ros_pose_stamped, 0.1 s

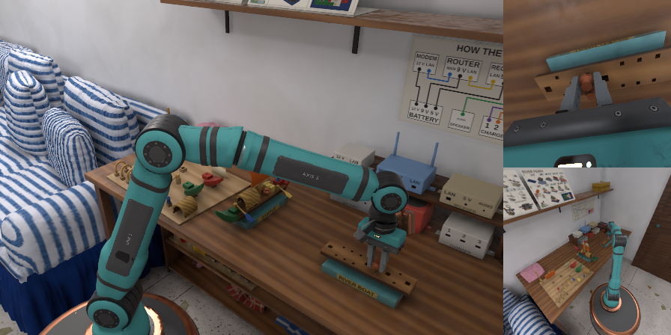R 522 -612 863, 0 -3 -100, -5 100 -3, 23. Base. Camera -299 -938 1609, 63 61 -48, 69 -73 -1
pose: {position: {x: 0.5218, y: -0.6116, z: 0.8628}, orientation: {x: 0.026, y: -1.000, z: 0.015, w: 0.002}}
gripper: {position: 0.0226}
base: {forward: 0.0000, left: 0.0000, turn_left: 0.000}

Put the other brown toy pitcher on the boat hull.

pose: {position: {x: 0.5217, y: -0.6116, z: 0.8583}, orientation: {x: 0.026, y: -1.000, z: 0.015, w: 0.002}}
gripper: {position: 0.0000}
base: {forward: 0.0000, left: 0.0002, turn_left: 0.000}
